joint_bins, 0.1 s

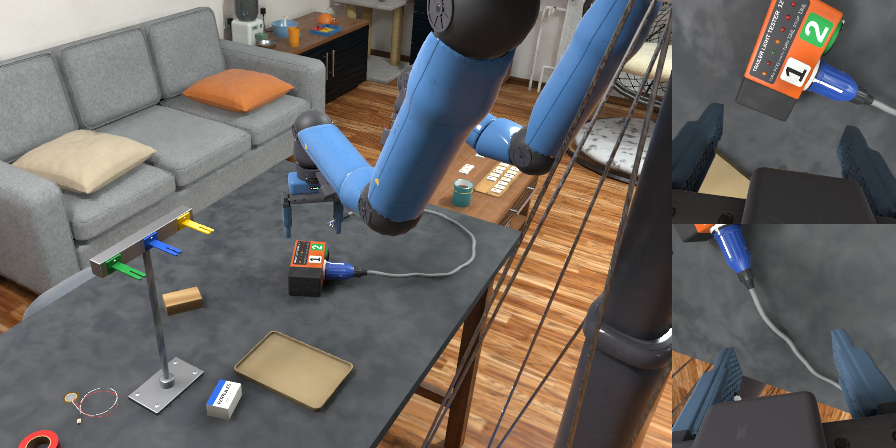R joints 5 12 92 21 -112 -27, 481 -178 196, -11 35 -93, 46 -81 -36, 75. L joints -22 20 76 0 -96 -14, 523 34 154, 0 0 -100, -59 -81 0, 94. Torso joints 845. Base. Camera -287 826 860, 58 -62 -52, -72 -69 2

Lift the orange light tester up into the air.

121 131 122 134 131 128 203 130 127 122 128 135 115 255 128 128 128 128
